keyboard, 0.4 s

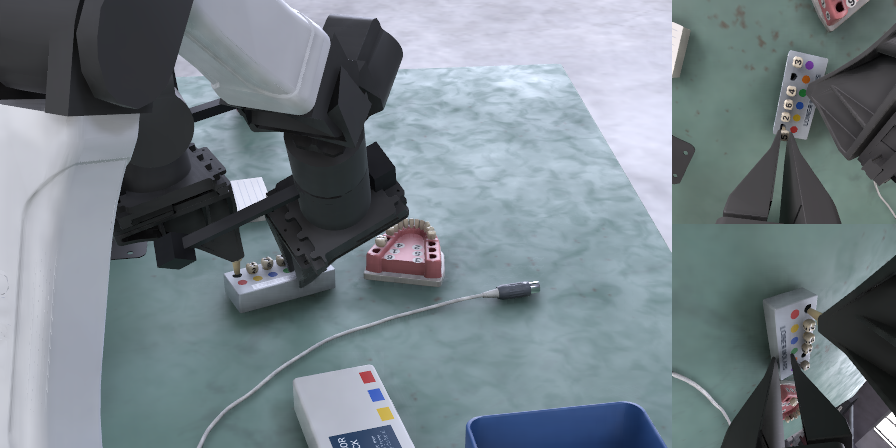R -46 472 784, 5 81 58, -51 -48 71, 15. L -102 448 789, 14 99 7, 43 1 -91, 8. Camera 1359, -1 48 88, 100 3 0

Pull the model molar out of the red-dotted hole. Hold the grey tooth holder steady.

R> x1 L> r10 w1 x8
